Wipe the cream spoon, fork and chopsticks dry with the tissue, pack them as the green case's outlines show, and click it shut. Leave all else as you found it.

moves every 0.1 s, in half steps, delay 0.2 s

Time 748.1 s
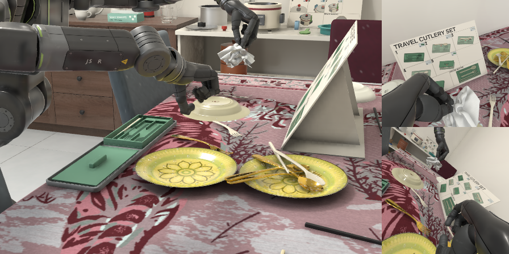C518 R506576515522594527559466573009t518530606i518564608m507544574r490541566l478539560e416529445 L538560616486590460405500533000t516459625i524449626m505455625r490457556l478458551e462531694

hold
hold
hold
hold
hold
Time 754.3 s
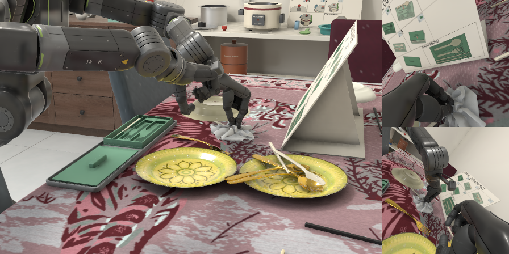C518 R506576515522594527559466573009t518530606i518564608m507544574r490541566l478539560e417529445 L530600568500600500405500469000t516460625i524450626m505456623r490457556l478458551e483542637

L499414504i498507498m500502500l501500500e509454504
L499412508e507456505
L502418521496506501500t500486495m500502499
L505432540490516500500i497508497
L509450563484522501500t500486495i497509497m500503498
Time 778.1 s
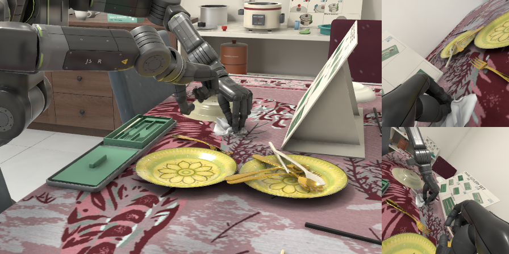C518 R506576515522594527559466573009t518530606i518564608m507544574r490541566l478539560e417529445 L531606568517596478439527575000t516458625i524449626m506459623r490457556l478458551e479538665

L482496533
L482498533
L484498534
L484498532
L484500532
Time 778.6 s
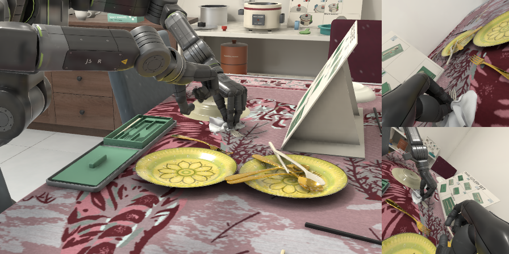C518 R506576515522594527559466573009t518530606i518564608m507544574r490541566l478539560e417529445 L527605575517596478439528575000t516458625i524449626m506459623r490457556l478458551e476537673

L482500531
L482500531
L484500532
L486502530
L488500522
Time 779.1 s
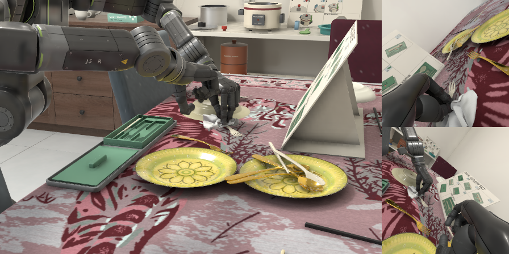C518 R506576515522594527559466573009t518530606i518564608m507544574r490541566l478539560e417529445 L523605583517596479439527575000t516458625i524449626m506459623r490457556l478458551e471537680

L491500515
L500498498t501483494i497510496m500501499e505494495
L509498481e516492480
L513496472t501481493i497511496m499502499
L513496472t500487495i497508497m499500500
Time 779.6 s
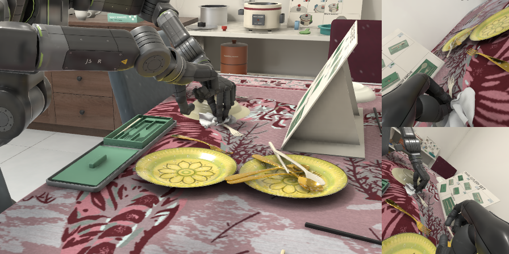C518 R506576515522594527559466573009t518530606i518564608m507544574r490541566l478539560e417529445 L522605586517596479439527575000t516458625i525449626m506459623r490457556l478458551e471536681

L513496472t500485495i497509497m500501500
L512494476t500491497i497507498m501498501
L507484485
L503472494
L498460500t499490496
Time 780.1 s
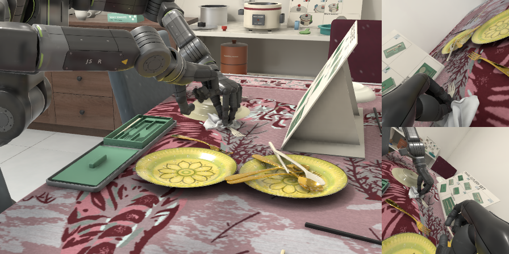C518 R506576515522594527559466573009t518530606i518564608m507544574r490541566l478539560e417529445 L526604579517596479439527575000t516458625i525448626m506458623r490457556l478458551e475535675

L498448502
L498430502i497508497
L500416502t500489496
L501414508m500499500e497424508
L505418519497496504500t500488496e492424509
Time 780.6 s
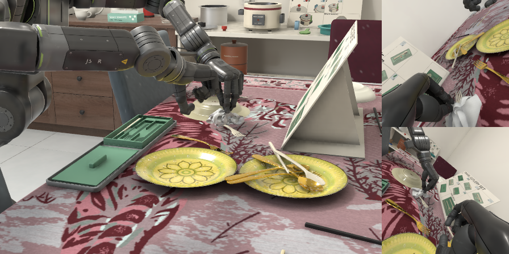C518 R506576515522594527559466573009t518530606i518564608m507544574r490541566l478539560e416529445 L526591578517596478439528575000t516458625i525449626m506458623r490457556l478458551e475525677

L511432539494488513500i498508497m500500501
L516444556490480521500t500487495
L521454567490474525500m500501500
L522462571489474527500i497508497
L522466571489474527500t500486495
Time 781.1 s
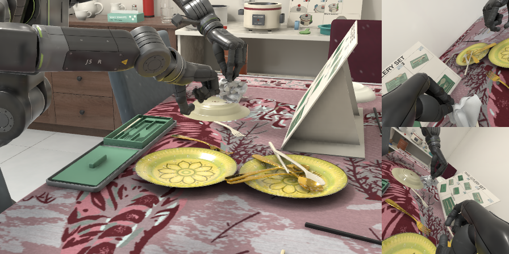C518 R506576515522594527559466573009t518530606i518564608m507544574r490541566l478539560e416529445 L529573587510596475429524566000t516458625i525449626m506459623r490457556l478458551e470509682

L523468573489474527500
L523466573490474525500t500485495
L522468571490476525500i496509497e477498526
L522468573489476527500
L519468566491476525500t500484494
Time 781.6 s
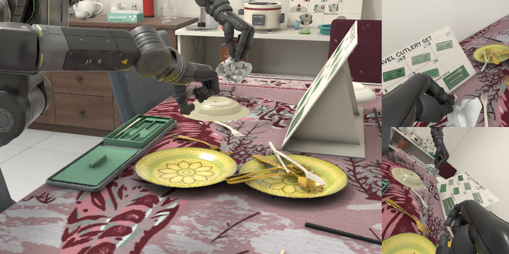C518 R506576515522594527559466573009t518530606i518564608m507544574r490541566l478539560e416529445 L535565605494594466412511545000t516458625i525449626m506459623r490457556l478458551e463507691

L510478545493484515500m500501499
hold
L500498502t500484494i497511496
L500498500502500500500
Li496511496m499502499
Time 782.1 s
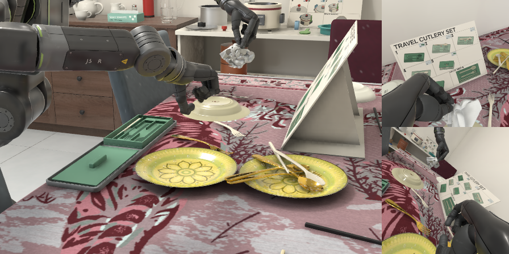C518 R506576515522594527559466573009t518530606i518564608m507544574r490541566l478539560e416529445 L538560616486590459406501533000t516457625i525448626m506458623r490457556l478458551e461508694

Lt500483493
hold
Lt501482493i496512496m500502499
hold
L498498500
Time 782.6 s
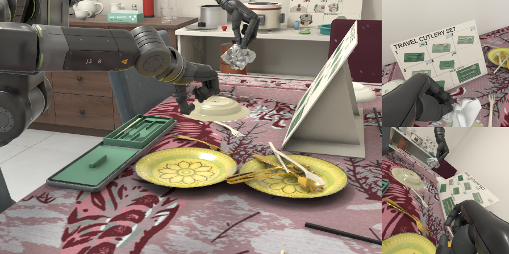C518 R506576515522594527559466573009t518530606i518564608m507544574r490541566l478539560e416529445 L538560616486591460406500533000t516457625i525448626m505459622r490457556l478458551e461508693

Lm500502498
hold
hold
Li496513495
Lt500482493
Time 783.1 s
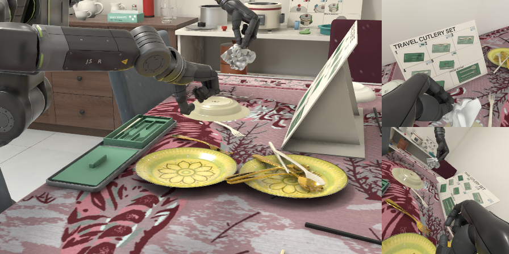C518 R506576515522594527559466573009t518530606i518564608m507544574r490541566l478539560e416529445 L538560616486591460406500533000t517457625i525448626m506459622r490457556l478458551e461508693

hold
hold
hold
hold
hold
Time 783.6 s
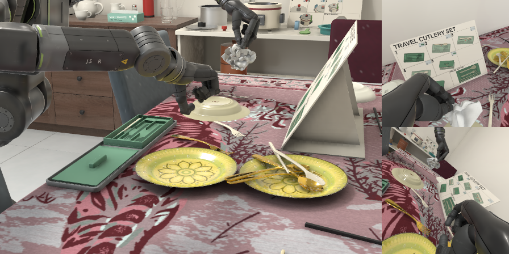C518 R506576515522594527559466573009t518530606i518564608m507544574r490541566l478539560e416529445 L538560616486591460406500533000t517456625i526448626m506459622r490457556l478458551e461508693

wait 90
Le501486496
Re500498500 Le500464490
Le499450484
Le499452482
Le500454480
Le500456478
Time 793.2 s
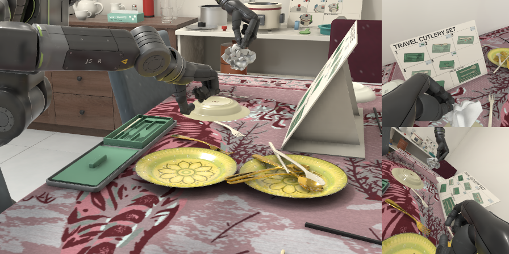C518 R506576515522594527559466573009t518530606i518564608m507544574r490541566l478539560e417529445 L538560616486591460406500533000t517456625i526448626m506459622r490457556l478458551e461499690

Le502460476
Le503462474
Le500464476
hold
hold
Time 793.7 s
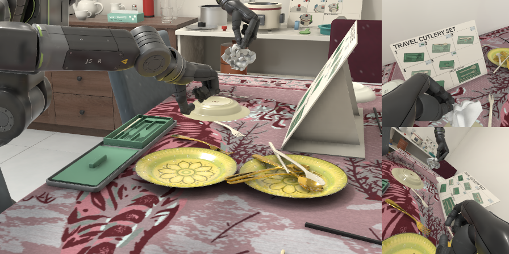C518 R506576515522594527559466573009t518530606i518564608m507544574r490541566l478539560e416529445 L538560616486591460406500533000t517456625i526448626m506459622r490457556l478458551e461489684

hold
hold
hold
L476514496502510488500
L457532492502522476500e483528538
L446538492503526472500e480534543
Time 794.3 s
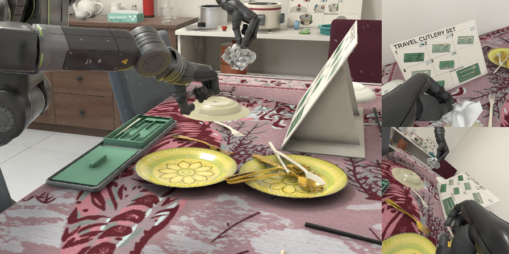C518 R506576515522594527559466573009t518530606i518564608m507544574r490541566l478539560e416529445 L538560616487591460406501533000t517456625i526448626m506459622r490457556l478458551e461488685

L446538492503526472500
L447538490503526470500
L447542489503526472500
L447542489503526472500m499503499
L447542490503528472500
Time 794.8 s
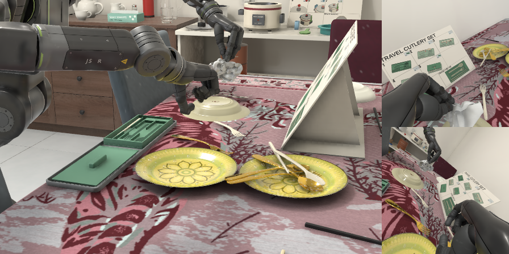C518 R506576515522594527559466573009t518530606i518564608m507544574r490541566l478539560e417529445 L525571613502594465419522554000t517456625i527448626m506458622r490457556l478458551e456495693

L446540492503528470500
L449540491505526472500
L455544488504522476500e502538511
L466550486502520480500
L482558485500512488500e513558504
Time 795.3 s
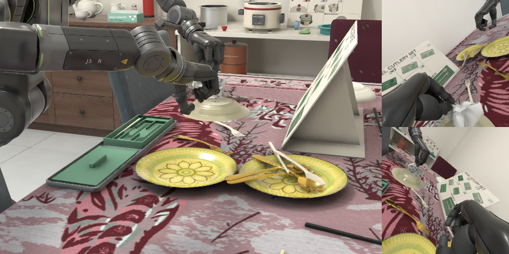C518 R506576515522594527559466573009t518530606i518564608m507544574r490541566l478539560e417529445 L512582611517593466442537573000t516455624i526448626m505459622r490457556l478458551e455503698

L501560482e527552487
L512554476e530550481
L517546475e531540475
L518540469e534532469
L520528465e532528467
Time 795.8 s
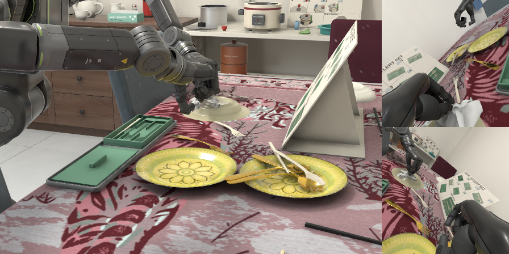C518 R506576515522594527559466573009t518530606i518564608m507544574r490541566l478539560e417529445 L511597605521591465450541577000t516455624i526448626m505459622r490457556l478458551e461517695

L520524469e528524470
L517520475e526516470
L514516478500500498500e521514475
L509514481
L511508482
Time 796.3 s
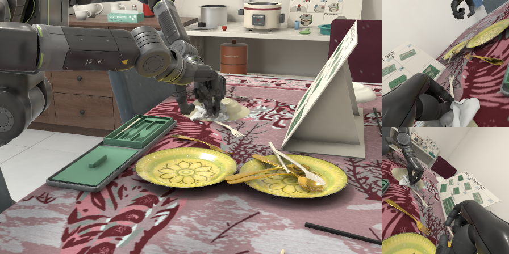C518 R506576515522594527559466573009t518530606i518564608m507544574r490541566l478539560e417529445 L517604597521591465450541577000t516454624i526448626m505459622r490457556l478458551e468523687

L514500478
L514496476
L515494474
L513496472
L513496472
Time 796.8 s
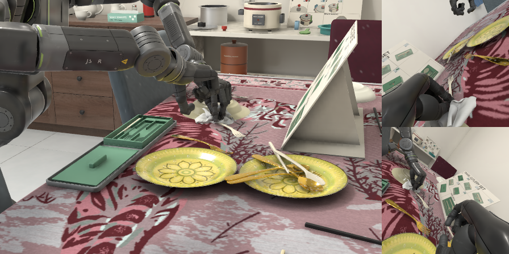C518 R506576515522594527559466573009t518530606i518564608m507544574r490541566l478539560e417529445 L520606591522591465451541577000t516454624i526448626m505459622r490457556l478458551e473523681

L511496472
L511496472
L513496472
L513496472
L513498472
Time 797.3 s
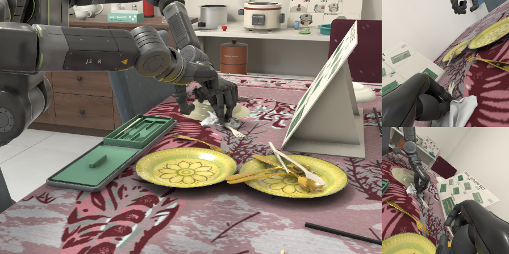C518 R506576515522594527559466573009t518530606i518564608m507544574r490541566l478539560e417529445 L524605583522591465451541577000t516454624i526448626m505459622r490457556l478458551e477522673

L513498472
L515500474
L515504474
L517506475
L516508477
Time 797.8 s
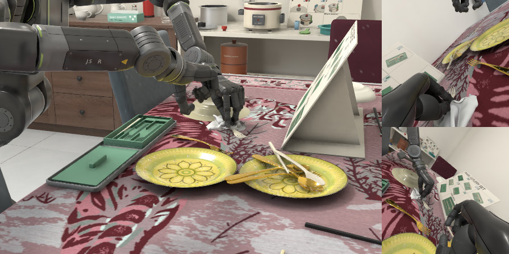C518 R506576515522594527559466573009t518530606i518564608m507544574r490541566l478539560e417529445 L528605576522591465451541577000t516454624i526448626m505459622r490457556l478458551e480523666

L518506477
L520506477t501490496i495510497m501500500
L519504475t500495498i496507497m501498501r500501502l500501501
L517500475r500501503l501501502
L512488480r500501504l501501503
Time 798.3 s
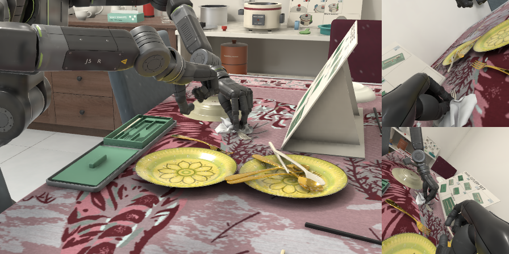C518 R506576515522594527559466573009t518530606i518564608m507544574r490541566l478539560e417529445 L533605569522591465451541577000t515454624i526448626m505458623r490457556l478458551e482526659

L506474487r500501503
L503474496t500493498i497507498
L498486500t500492497i497508497
L498496502t501491497i497509497m501500500r500500499
Lt501490496m500501499l500500499
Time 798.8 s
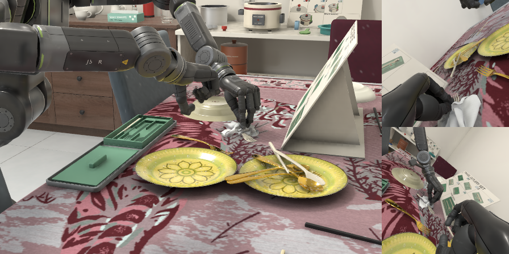C518 R506576515522594527559466573009t518530606i518564608m507544574r490541566l478539560e416529445 L536602565522591466451541577000t516454624i526448626m505458623r490459560l479459554e483523656

Lt500489496i496511496m500502499r500499498
Lt500488495i495511496
Lt500487495m500503499r500499498l500499499
L497486504t500486494i494511496l500499499
L494456509t500485494i494512496m499504498r499499498l500499498
L486436520t500484493
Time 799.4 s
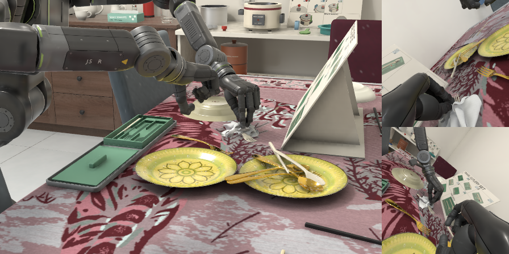C518 R506576515522594527559466573009t518530606i518564608m507544574r490541566l478539560e416529445 L536601565522591466451541577000t517454624i527448626m506458623r490458558l478459553e483522656

L470444541i495513495
L454466563r500500499
L445484580
L442494583
L449504572
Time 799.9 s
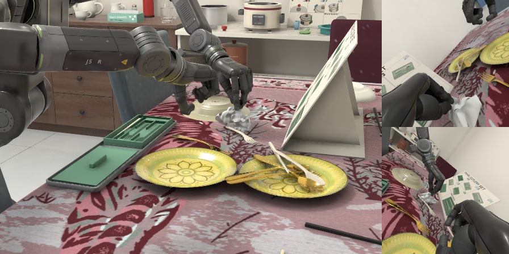C518 R506576515522594527559465573009t518530606i518564608m507544574r490541566l478539560e416529445 L529590575522591466451541577000t515453624i525447627m505459623r490457556l478458551e478508668

L465516549
L490532512e497532516
L509540481
L520540467
L523532463
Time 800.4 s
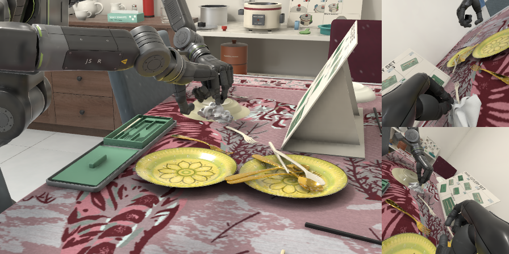C518 R506576515522594527559466573009t518530606i518564608m507544574r490541566l478539560e416528445 L521595586522591465451541577000t515453624i525447627m505459623r490457556l478458551e475512676

L522526465
L519522471
L514520478
L509516481
L509510481
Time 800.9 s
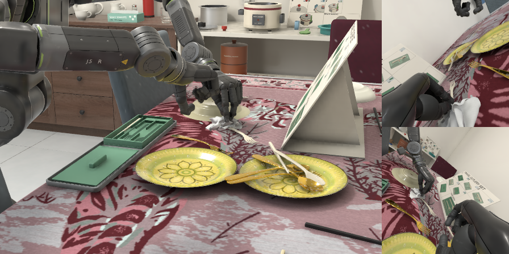C518 R506576515522594527559466573009t518530606i518564608m507544574r490541566l478539560e417528445 L527603577522591466451541577000t515453624i525447627m505459623r490457556l478458551e480520667

L508508479
L507506475
L505504470
L505504470
L507504471
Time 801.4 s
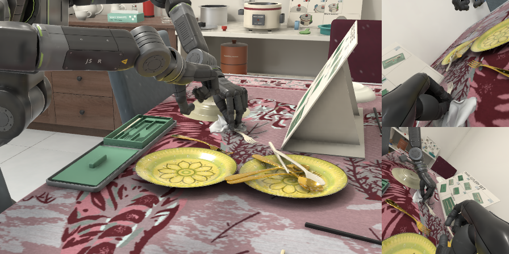C518 R506576515522594527559466573009t518530606i518564608m507544574r490541566l478539560e417528445 L529605571522591465451541577000t515453624i525447627m505459622r490457556l478458551e482522660

L509500473
L508492477
L507476483
L503452492
L498426500
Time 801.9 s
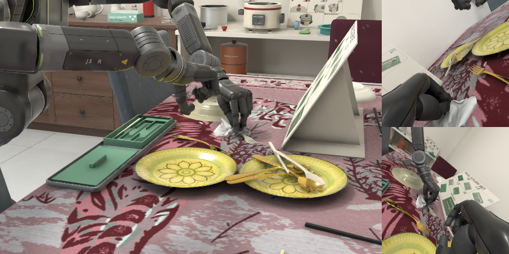C518 R506577515522594527559466573009t518530606i518564608m507544574r490541566l478539560e417529445 L532605564522591466451541577000t515453624i525447627m505459622r490457556l478458551e484521654

L495412505
L496406509
L497414518499496504500
L502426537498490512500
L506442558496484520500
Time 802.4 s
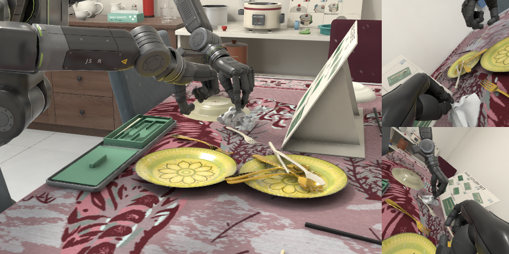C518 R506576515522594527559466573009t518530606i518564608m507544574r490541566l478539560e416528445 L532585564522591465450541576000t515453624i525447627m505459622r490457556l478458551e481502656

L509456577496478524500
L511464585497474528500
L511468587497474530500
L511466585497474528500
L511466587497474528500e465488557
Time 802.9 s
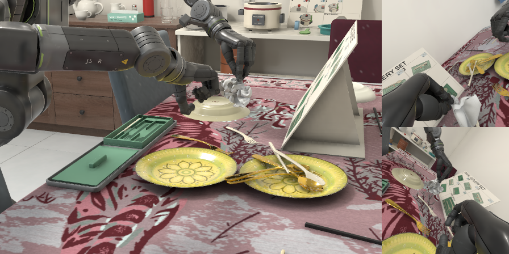C518 R506576515522594527559466573009t518530606i518564608m507544574r490541566l478539560e417528445 L534572581510593466430531564000t515453624i525447627m505459622r490457556l478458551e473491667

L511466587495474528500e466504563
L515466596497472530500e463516571
L514464594495472530500e466522565
L510468589497474530500e471532558
L509472573498478524500e478528543
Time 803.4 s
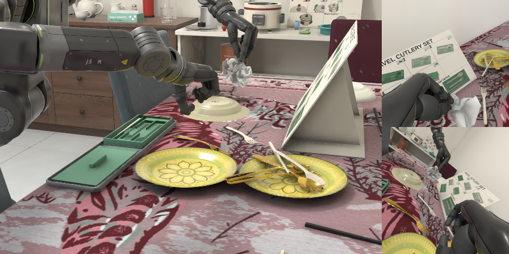C518 R506576515522594527559466573009t518530606i518564608m507544574r490541566l478539560e416529445 L536564604494593463411513545000t515453624i525447627m505459622r490457556l478458551e464492683

L504484543500486514500
L500494512499496504500
hold
hold
hold
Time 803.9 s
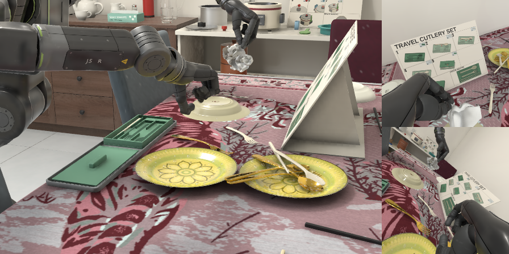C518 R506576515522594527559466573009t518530606i518564608m507544574r490541566l478539560e416529445 L538560616486590460405500532000t515453624i525447627m505459622r490457556l478458551e461496689

hold
hold
hold
hold
hold
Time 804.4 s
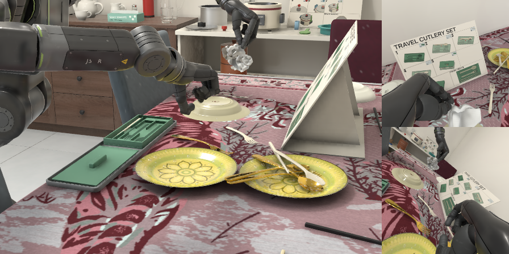C518 R506576515522594527559466573009t518530606i518564608m507544574r490541566l478539560e416529445 L538560616486591460405500533000t515453624i525447627m505459622r490457556l478458551e461496689

hold
hold
hold
hold
hold
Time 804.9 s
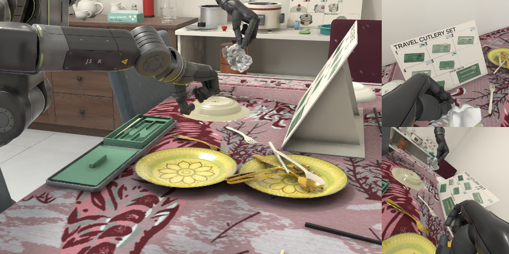C518 R506576515522594527559466573009t518530606i518564608m507544574r490541566l478539560e416529445 L538560616487591460405500533000t515453624i525447627m505459622r490457556l478458551e461496689

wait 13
Le501510504
Le503522509
Le499534516
Le501542516
Le501538514
Le503528509
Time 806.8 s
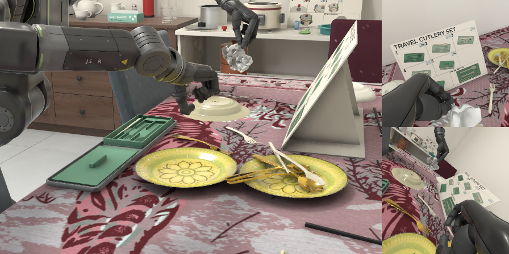C518 R506576515522594527559466573009t518530606i518564608m507544574r490541566l478539560e417529445 L538560616486591460406500533000t515453624i525447627m505459622r490457556l478458551e461502692

hold
hold
hold
hold
hold
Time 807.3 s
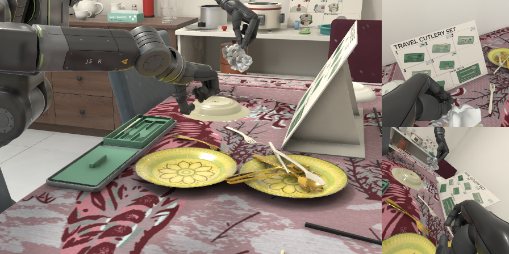C518 R506576515522594527559466573009t518530606i518564608m507544574r490541566l478539560e416529445 L538560616487591460405500533000t515453624i525447627m505459622r490457556l478458551e461505693

hold
L499502496502502500500
L501514472511508496500
L506526444520514489500
L507534428527516487500
L507536426527518485500
L507536428527518485500
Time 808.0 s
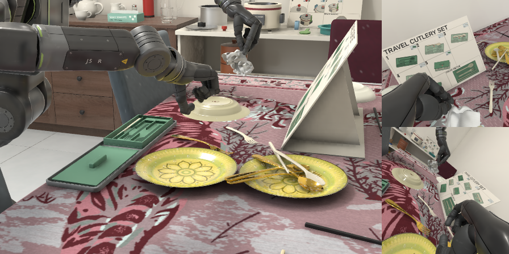C518 R506576515522594527559466573009t518530606i518564608m507544574r490541566l478539560e417529445 L539565607489596473409501541000t515453624i525447627m505459622r490457556l478458551e468503684

L506538432527516487500e541482420
L505538440527516487500
L503538450523516486500
L500550464514510490500
L502554478505504497500
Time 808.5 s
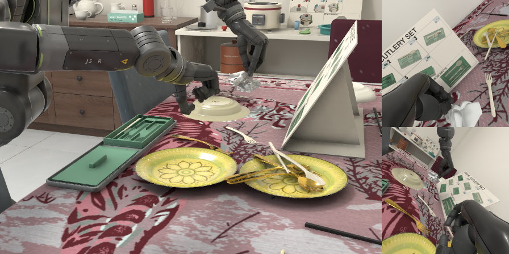C518 R506576515522594527559466573009t518530606i518564608m507544574r490541566l478539560e416529445 L541576591498600497416500555000t515453624i525447627m505459622r490457556l478458551e477500665

L501558492e514528478
L498560498e513536486
L498556502e511548498
L498550502e508546499
L498544502
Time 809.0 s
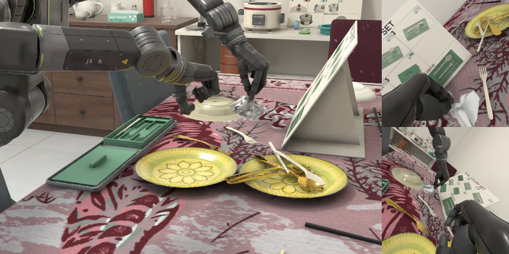C518 R506576515522594527559466573009t518530606i518564608m507544574r490541566l478539560e416529445 L542591587499600500417500556000t515453624i525447627m505459622r490457556l478458551e481509660

L498540502500500498500
L498538502
L498534502
L498520502
L500506502
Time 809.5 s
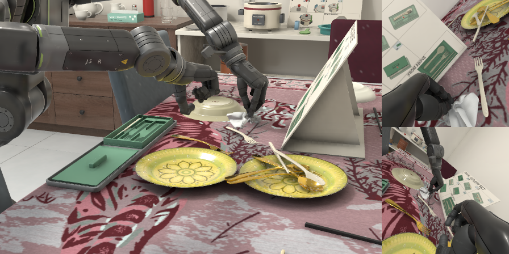C518 R506576515522594527559466573009t518530606i518564608m507544574r490541566l478539560e416529445 L542603587500600500417500556000t515453624i525447627m505459622r490457556l478458551e482517659

hold
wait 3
Lt501489496i497511496m501500500
Lt500508501i500494501m501485504r500500503l500501501
Lt500527502i502476501m501460506r500503505l501502506
Lt498542502i498469499m502457505r500502509l501502507
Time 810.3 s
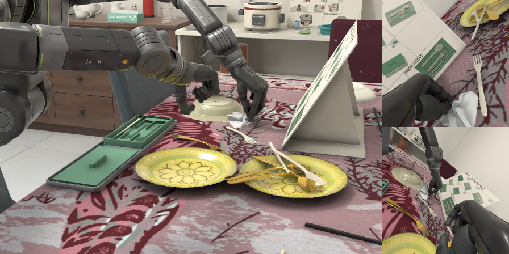C518 R506576515522594527559466573009t518530606i518564608m507544574r490541566l478539560e416529445 L542604587500600500417500556000t516452623i526445627m506457622r490457557l478458551e482518659

Lt498537500i500473497m500470500
Lt499520498i497485497m500486497r500500504l500501504
Lr500500502l500500502
Li499498500l500500501
hold
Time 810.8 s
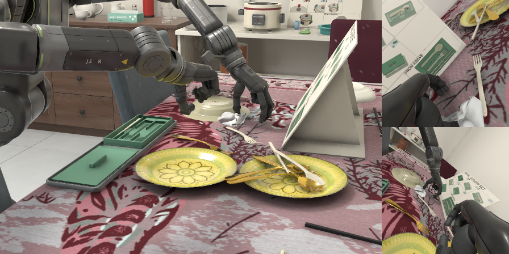C518 R506576515522594527559466573009t518530606i518564608m507544574r490541566l478539560e416529445 L542604587500600500417500556065t515493624i524413625m506414625r490460565l478461559e482518659

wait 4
L498484502t500493500i500506500m500505500
L498470502500498500500
L495468503500492500500t500493500m500505500
L493478505500486500500t500499500i500501500m500501500
L489484506500476500500t501495500i500503500m500502500r500500499e498484500
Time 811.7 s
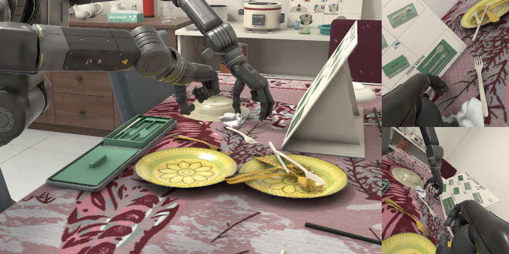C518 R506576515522594527559466573009t518530606i518564608m507544574r490541566l478539560e416529445 L542600587500600500417500555056t515488624i524417625m506417625r490460566l478461560e482515660

L486486508500468500500t500499500i500502500m500502500r500501500e498484498
L482486509500466500500t500496500i500503500m500503500r500500499e498486500
L478488508500466500500t500490499i499506500m500506499r500500498l501500498
L478488510500466500500t500501500i500501500m500501500r500500501l501500500
L480490511500464500500r500500501
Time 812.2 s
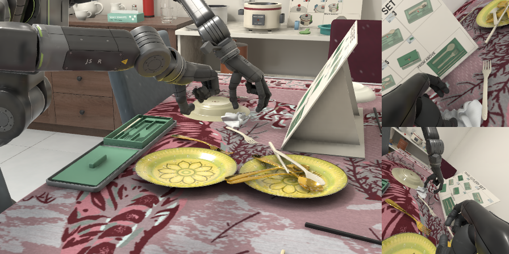C518 R506576515522594527559466573009t518530606i518564608m507544574r490541566l478539560e416529445 L539596589500600500406500533049t515484624i524421625m506420625r490460565l478461560e482512660

L482492511500466500500t500506501l500500501
L480494509500466500500
L480494509500466500500e502492486
L482494507500468500500
L489494506500480500500
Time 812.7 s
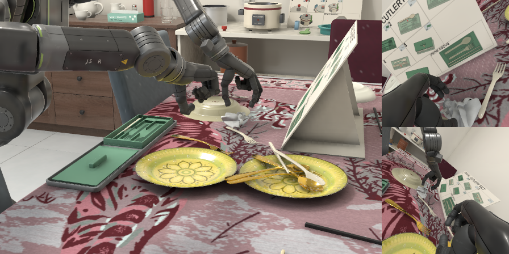C518 R506576515522594527559466573009t518530606i518564608m507544574r490541566l478539560e417529445 L534595591500600499400500502050t515486624i524421625m506421625r490460566l479461560e482512658

hold
hold
hold
L498512500500486500500t500494500i500505500m500505500
L496526499500472500500
